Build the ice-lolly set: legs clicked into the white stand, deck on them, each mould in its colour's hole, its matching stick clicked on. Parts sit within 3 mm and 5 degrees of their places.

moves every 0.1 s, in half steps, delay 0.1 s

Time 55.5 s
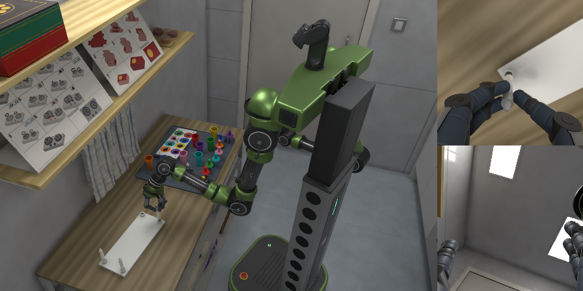C540 R565724620485402513576481438126t500425646i512574647m488574647e653764548 L431812516502600500412502453004t500511645i512491647m488489646e524783503

L503510501501500502500
L504522500501500504500
L504530500
L504528499501500504500
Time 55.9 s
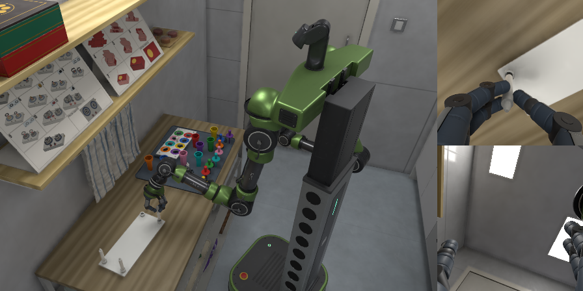C540 R565724620485402513576481438126t500425646i512574647m488574647e653764548 L432814517501600500412501453004t500511645i512491647m488489646e525783502

L502526499
L502522499
L502514499
hold
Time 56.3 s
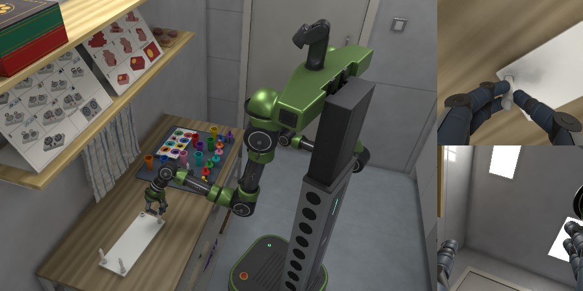C540 R565724620485402513576481438126t500425646i512574647m488574647e653764548 L432818517500600501412501453004t500511645i512491647m488489646e528783502

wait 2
Lt500499500i500501500m500502500
Lt500499500i500501500m500500501
Lt500502500i500498500m500498500
Lt500503500i500497500m500497500
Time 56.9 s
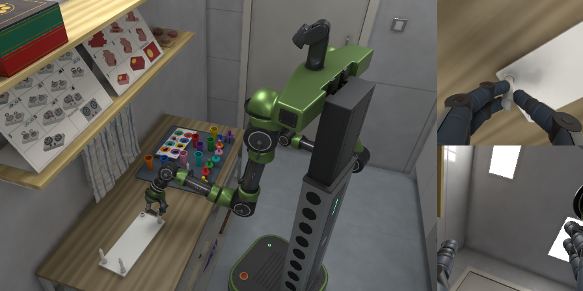C540 R565724620485402513576481438126t500425646i512574647m488574647e653764548 L432819516500600501412500453005t500512646i512491647m488489647e528784502

L500500500t500504500i500495500m500496500
Lt500506500i500492500m500493500
Lm500496500
hold
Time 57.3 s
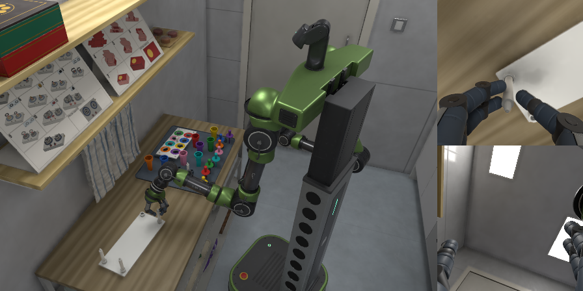C540 R565724620485402513576481438126t500425646i512574647m488574647e653764548 L432819517500600501412501453015t500517646i512485647m488484647e528784502

Lm500499500
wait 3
L502492499
L503480501498500505500
L504468500495500508500
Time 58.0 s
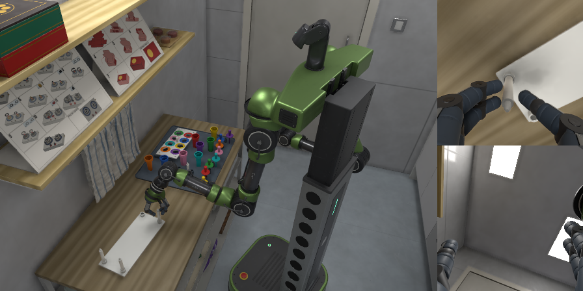C540 R565724620485402513576481438126t500425646i512574647m488574647e653764548 L432818516500600501412500453020t500519646i512482647m488482647e528784502

L507460502492500514500
L512460504491500516500
L519462510490500519500
L524468512490500519500
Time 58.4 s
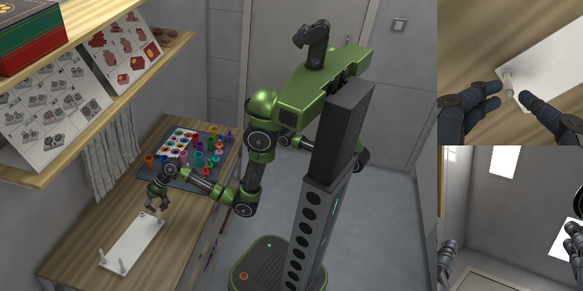C540 R565724620485402513576481438126t500425646i512574647m488574647e653764548 L433812517492600496412491453020t500519646i512482647m488482647e530784501

L527476515489500517500
L524488512492500512500
L516500509496500508500
L510512503
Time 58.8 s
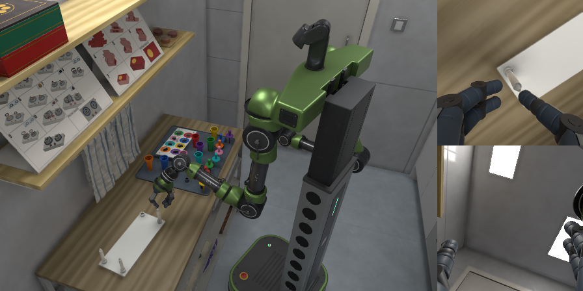C540 R565724620485402513576481438126t500425646i512574647m488574647e653764548 L437808519483598491413481454020t500519646i512482647m488482647e536784500

L504518500
L504524499
L504530500
L506536500
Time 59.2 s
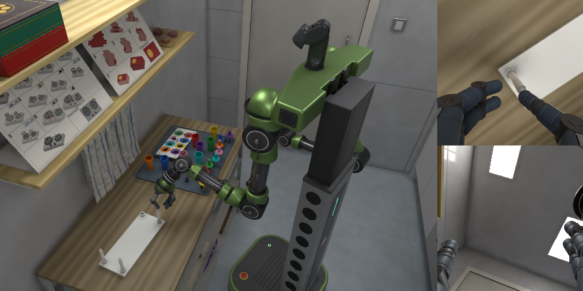C540 R565724620485402513576481438126t500425646i512574647m488574647e653764548 L437811519482598491414479454019t500519645i512482647m488482647e538784499

L510546498499500498500
L510552498
hold
hold
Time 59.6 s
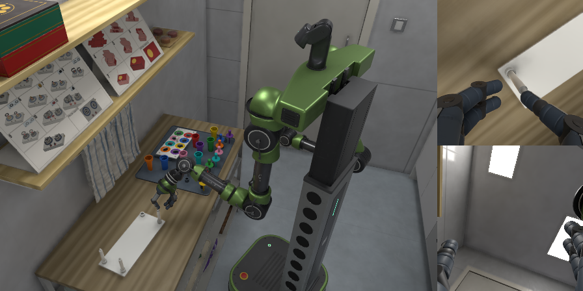C540 R566724620486402513576481438126t500425646i512574647m488574647e653764548 L438812520477597490414475455023t500522644i512482647m488482647e540784498

L502548495t500496502
Lt500495502
Lt500494502
L500532496t500494502
L497508497t500494502
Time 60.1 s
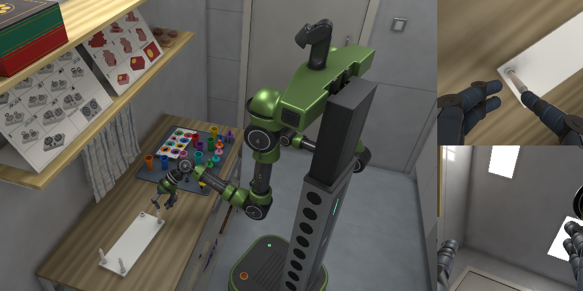C540 R566724620486402513576481438126t500425646i512574647m488574647e654764549 L438812520476596489415474455023t500522645i512482647m488482647e541784498

L496482500t500493502
L500460506502502489500t500493501
L519442527501508491500
L543432557500514494500t500501499
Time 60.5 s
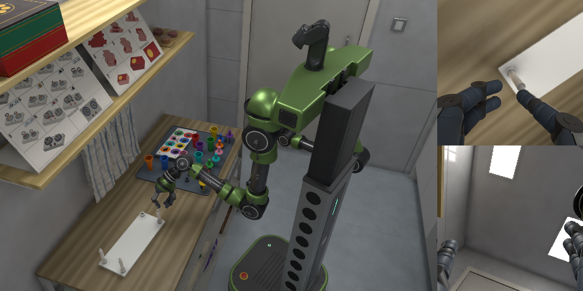C540 R564724620485402513576481438126t500425646i512574647m488574647e653765548 L438808520481598490413479455016t500516647i512482647m488482647e538784499

L568444584499520492500t500506499i500497500m500497500
L578462601499524492500t500507499
L583480608499528492500
L586494611499528492500
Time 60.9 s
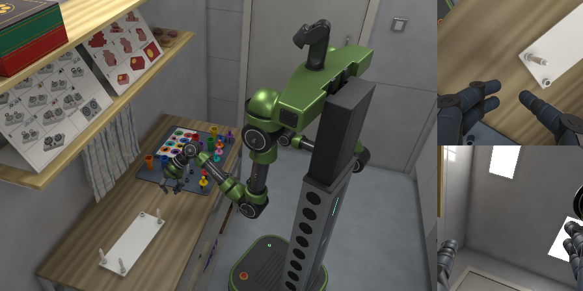C540 R565724620485402513576481438126t500425646i512574647m488574647e654764548 L450799537484598491407482468024t500521646i512480647m488479647e537784500

L586502611499528492500
L587506613501528491500
L587508613501530491500
L587508613501530491500
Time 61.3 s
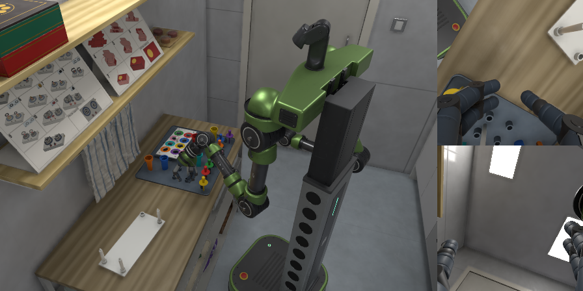C540 R565724620485402513576481438126t500425646i512574647m488574647e654764548 L465799556487599493402486484026t500522646i512479647m488479647e537784501

L587510613499528492500
L587510613500528494500
L587510613502528493500
L587510613502530493500
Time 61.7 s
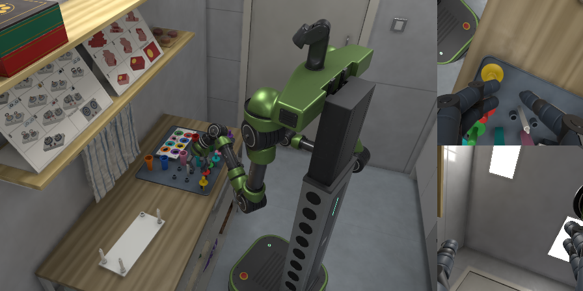C540 R565724620485402513576481438126t500425646i512574647m488574647e654764548 L479801575489599494401489501026t500522646i512479647m488479647e535784507

L586510611501530491500
L586508611501528491500
L586508611504528492500
L586508611504528492500
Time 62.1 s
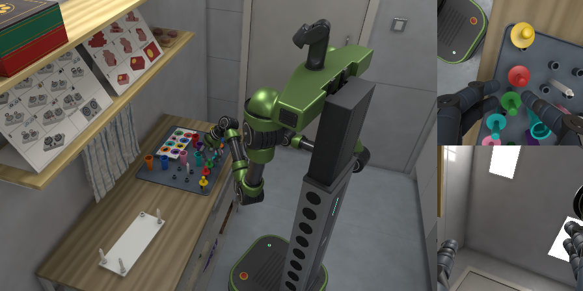C540 R565724620485402513576481438126t500425646i512574647m488574647e654764548 L492802592493600495401493516026t500522646i512479647m488479647e534783514

L586508611502530493500
L586508611502528493500
L586508611504528494500
L584508611504528494500
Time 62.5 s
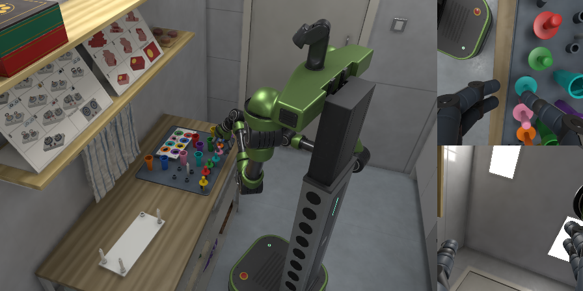C540 R565724620485402513576481438126t500425646i512574647m488574647e654764548 L509804614496600497406497534026t500522646i512479647m488479647e536779529

L586508609504530494500
L586506609504530494500
L577506597504526494500
L564504581502522495500
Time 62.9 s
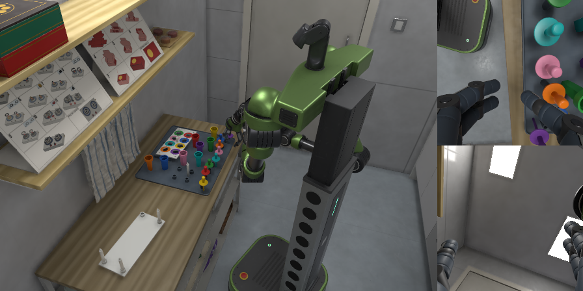C540 R565724620485402513576481438126t500425646i512574647m488574647e654764548 L522806630498600499412499548026t500522646i512479647m488479647e538775538

L542504555503514497500
L523502528
L507500508
hold
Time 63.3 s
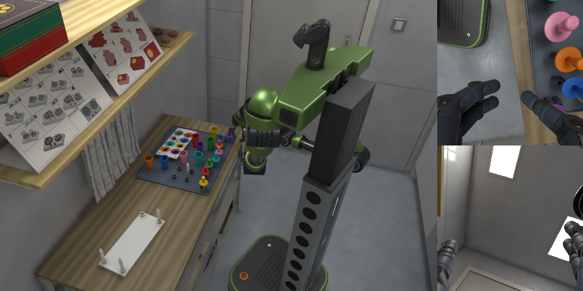C540 R565725620485402513576481438126t500425646i512574647m488574647e654764548 L529806640500600500416500555026t500522646i512479647m488479647e541771546

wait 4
L499500496
hold
hold
hold
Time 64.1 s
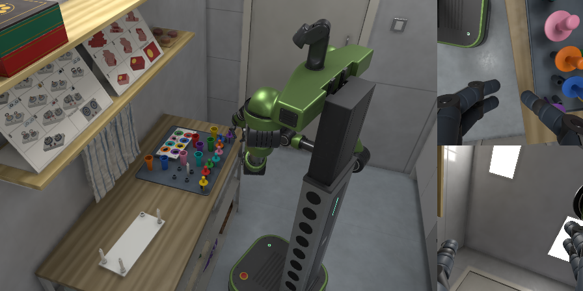C540 R565724620485402513576481438126t500425646i512574647m488574647e653764548 L529807640500600500416500555026t500522646i512479647m488479647e541771546

L474498482500494500500
L449498466500488500500
L414498447500480500500
L394500435500476500500
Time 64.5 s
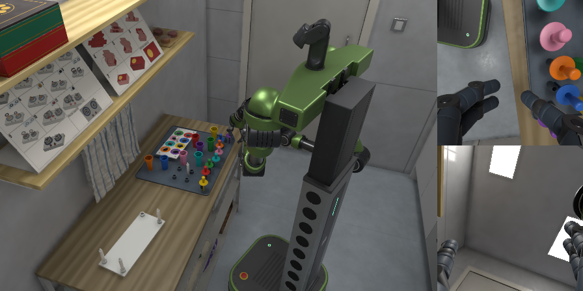C540 R565725620485402513576481438126t500425646i512574647m488574647e653764548 L524806637500600500414500551026t500522646i512479647m488479647e539772545

L382500429500472500500
L378500426500470500500
L379500428500470500500
L379500428498470501500
